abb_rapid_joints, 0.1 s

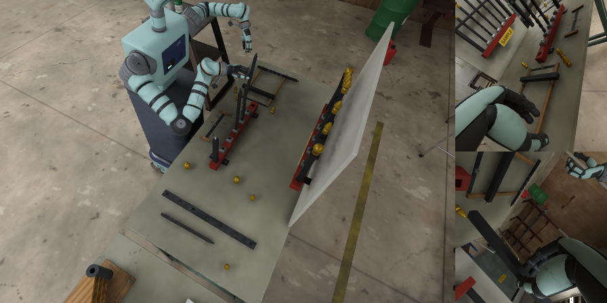R joints 62 25 -52 126 27 -83 -9, 476 65 267, 99 0 -11, -1 100 -8, 7, tips 15 31 104, 19 51 105, 5 50 105. L joints -31 66 45 127 120 -85 2, 295 423 141, 0 0 -100, -82 57 0, 24, tips 13 -21 104, 20 -58 106, 5 -58 105. Torso joints 265. Base. Camera 801 -797 1015, -23 49 -84, 88 48 4
T_ROB_R: MoveAbsJ [62.2,25.3,-51.7,126.1,26.7,-82.9,-8.6], vmax, fine, tool0;
T_ROB_R: g_MoveTo 6.6;
T_ROB_R: Set_thumb [14.6,31.2,104.4];
T_ROB_R: Set_index [19.5,50.9,105.4];
T_ROB_R: Set_middle [5.3,49.7,105.1];
T_ROB_L: MoveAbsJ [-30.8,65.9,45.0,127.5,120.1,-85.3,1.8], vmax, fine, tool0;
T_ROB_L: g_MoveTo 24.4;
T_ROB_L: Set_thumb [12.7,-20.8,104.5];
T_ROB_L: Set_index [20.4,-57.9,105.6];
T_ROB_L: Set_middle [5.0,-57.8,105.1];
Set_torso [264.6];
Set_base [0.0,0.0,0.0];

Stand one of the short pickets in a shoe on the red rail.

T_ROB_R: MoveAbsJ [57.1,26.6,-56.9,123.2,12.3,-72.9,-9.6], vmax, fine, tool0;
T_ROB_R: g_MoveTo 0.0;
T_ROB_R: Set_thumb [15.8,50.0,96.5];
T_ROB_R: Set_index [18.0,41.1,102.0];
T_ROB_R: Set_middle [4.5,41.9,101.5];
T_ROB_L: MoveAbsJ [-30.8,65.9,45.0,127.6,120.0,-85.3,1.9], vmax, fine, tool0;
T_ROB_L: Set_thumb [13.1,-21.1,104.4];
T_ROB_L: Set_index [20.9,-57.6,105.6];
Set_base [-0.2,0.1,0.0];
